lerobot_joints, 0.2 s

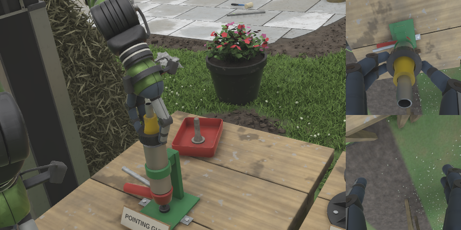R joints 18 43 35 -4 -112 -7, 612 -399 225, 8 -2 -100, 98 -20 8, 126, tips 0 -75 146, 12 74 147, -12 74 147. L joints -35 11 85 -17 -59 -153, 519 -54 224, -1 1 -100, 98 -21 -1, 51, tips 0 37 145, 12 -31 147, -12 -32 147. Torso joints 834. Camera 1039 -525 640, -61 63 -48, 75 65 -11
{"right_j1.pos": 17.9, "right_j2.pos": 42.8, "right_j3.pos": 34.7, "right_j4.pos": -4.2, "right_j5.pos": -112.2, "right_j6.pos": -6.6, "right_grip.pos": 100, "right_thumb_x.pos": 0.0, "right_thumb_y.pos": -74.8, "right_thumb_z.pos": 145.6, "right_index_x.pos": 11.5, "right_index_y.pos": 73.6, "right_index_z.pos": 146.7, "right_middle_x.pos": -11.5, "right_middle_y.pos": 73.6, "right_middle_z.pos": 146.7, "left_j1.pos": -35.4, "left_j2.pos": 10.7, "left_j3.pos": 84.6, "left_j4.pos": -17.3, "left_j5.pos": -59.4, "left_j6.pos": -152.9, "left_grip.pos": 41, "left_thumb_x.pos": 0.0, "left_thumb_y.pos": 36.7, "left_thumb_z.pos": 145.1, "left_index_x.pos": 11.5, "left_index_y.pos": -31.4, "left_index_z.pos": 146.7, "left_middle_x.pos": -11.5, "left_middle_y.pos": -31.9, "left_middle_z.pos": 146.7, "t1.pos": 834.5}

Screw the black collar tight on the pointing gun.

{"right_j1.pos": 17.9, "right_j2.pos": 42.9, "right_j3.pos": 34.4, "right_j4.pos": -4.3, "right_j5.pos": -112.1, "right_j6.pos": -6.6, "right_grip.pos": 100, "right_thumb_x.pos": 0.0, "right_thumb_y.pos": -74.8, "right_thumb_z.pos": 145.6, "right_index_x.pos": 11.5, "right_index_y.pos": 73.6, "right_index_z.pos": 146.8, "right_middle_x.pos": -11.5, "right_middle_y.pos": 73.6, "right_middle_z.pos": 146.8, "left_j1.pos": -35.0, "left_j2.pos": 10.3, "left_j3.pos": 85.1, "left_j4.pos": -15.6, "left_j5.pos": -58.1, "left_j6.pos": -155.2, "left_grip.pos": 43, "left_thumb_x.pos": 0.0, "left_thumb_y.pos": 38.2, "left_thumb_z.pos": 145.1, "left_index_x.pos": 11.5, "left_index_y.pos": -34.4, "left_index_z.pos": 146.6, "left_middle_x.pos": -11.5, "left_middle_y.pos": -35.4, "left_middle_z.pos": 146.7, "t1.pos": 834.4}
